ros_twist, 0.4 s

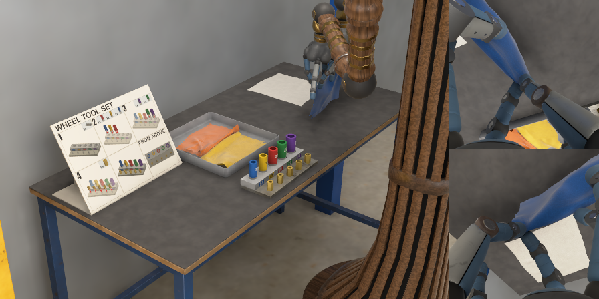R 483 -399 162, 0 -1 -100, 96 28 0, 0, tips 0 -9 175, 115 0 177, 0 8 173, -116 0 177. L 456 -203 160, 0 0 -100, -94 -34 0, 0, tips 0 2 180, 116 0 177, 0 -13 182, -116 0 177. Base. Camera -778 1902 1166, 56 -69 -47, -78 -63 0

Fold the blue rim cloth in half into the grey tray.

right_twist: {linear: {x: 0.038, y: 0.068, z: 0.086}, angular: {x: 0.00, y: -0.01, z: -0.02}}
right_gripper: {position: 0.000}
right_thumb: {thumb_x: 0.000, thumb_y: 0.000, thumb_z: 0.000}
right_index: {index_x: 0.000, index_y: 0.000, index_z: 0.000}
right_middle: {middle_x: 0.000, middle_y: 0.000, middle_z: 0.000}
right_ring: {ring_x: 0.000, ring_y: 0.000, ring_z: 0.000}
left_twist: {linear: {x: 0.046, y: 0.066, z: 0.090}, angular: {x: -0.01, y: -0.01, z: 0.00}}
left_gripper: {position: 0.000}
left_thumb: {thumb_x: 0.000, thumb_y: 0.000, thumb_z: 0.000}
left_index: {index_x: 0.000, index_y: 0.000, index_z: 0.000}
left_middle: {middle_x: 0.000, middle_y: 0.000, middle_z: 0.000}
left_ring: {ring_x: 0.000, ring_y: 0.000, ring_z: 0.000}
cmd_vel: {linear: {x: 0.000, y: 0.000}, angular: {z: 0.000}}
